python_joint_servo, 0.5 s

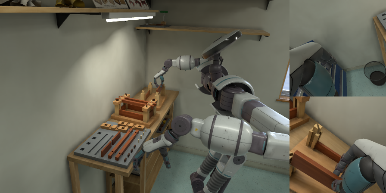R joints 103 117 -94 99 92 -56 -3, 336 -823 195, -16 6 -98, 95 -27 -17, 6, tips 21 45 152, 30 71 154, 5 71 154. L joints 105 104 -88 131 72 -58 32, 480 496 264, 0 0 -100, -100 0 0, 119, tips 22 14 152, 30 -130 154, 6 -130 154. Torso joints 528. Base. Camera 547 1305 920, -3 -93 -37, -100 2 2
right.servo_j([1.798, 2.045, -1.646, 1.726, 1.611, -0.980, -0.055])
right.gripper.move(0.006)
right.move_thumb(0.021, 0.045, 0.152)
right.move_index(0.030, 0.071, 0.154)
right.move_middle(0.005, 0.071, 0.154)
left.servo_j([1.832, 1.821, -1.542, 2.287, 1.261, -1.014, 0.558])
left.gripper.move(0.119)
left.move_thumb(0.022, 0.014, 0.152)
left.move_index(0.030, -0.130, 0.154)
left.move_middle(0.006, -0.130, 0.154)
torso.move(0.528)
base.move(0.000, 0.000, 0.000)

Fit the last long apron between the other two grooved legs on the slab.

right.servo_j([1.858, 2.165, -1.727, 1.820, 1.594, -0.754, -0.099])
right.gripper.move(0.000)
right.move_thumb(0.025, 0.069, 0.143)
right.move_index(0.029, 0.056, 0.148)
right.move_middle(0.006, 0.062, 0.149)
left.servo_j([1.833, 1.819, -1.541, 2.286, 1.262, -1.016, 0.558])
